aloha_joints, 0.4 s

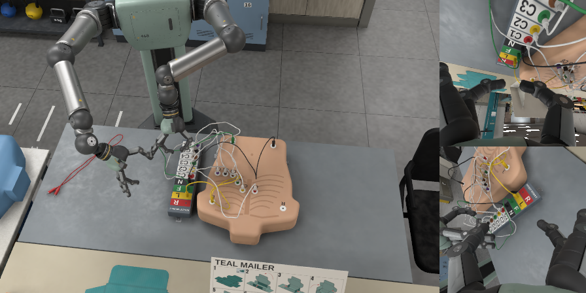R joints 106 23 -129 53 -22 58 -151, 747 -106 220, 7 69 -72, 65 -58 -49, 86, tips 0 -52 145, 23 102 129, 0 51 147, -23 102 129. L joints 105 13 -104 91 -73 -19 81, 664 28 183, 56 3 -83, -6 100 0, 22, tips 0 20 129, 23 -103 129, 0 -19 131, -23 -103 129. Torso joints 679. Base. Camera 1675 83 1571, -59 7 -81, 14 99 -2
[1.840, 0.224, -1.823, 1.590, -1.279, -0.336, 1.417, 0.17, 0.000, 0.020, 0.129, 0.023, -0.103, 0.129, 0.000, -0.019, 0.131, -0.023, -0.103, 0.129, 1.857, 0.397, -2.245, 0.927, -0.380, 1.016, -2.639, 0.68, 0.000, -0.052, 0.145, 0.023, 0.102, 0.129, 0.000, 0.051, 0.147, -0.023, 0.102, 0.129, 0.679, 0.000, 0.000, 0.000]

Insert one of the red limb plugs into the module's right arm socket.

[1.841, 0.224, -1.823, 1.587, -1.280, -0.334, 1.415, 0.18, 0.000, 0.021, 0.129, 0.023, -0.102, 0.129, 0.000, -0.019, 0.131, -0.023, -0.103, 0.129, 1.999, 0.730, -2.144, 1.429, -0.680, 0.713, -2.371, 0.48, 0.000, -0.043, 0.141, 0.023, 0.103, 0.129, 0.000, 0.033, 0.131, -0.023, 0.102, 0.129, 0.678, 0.000, 0.000, 0.000]
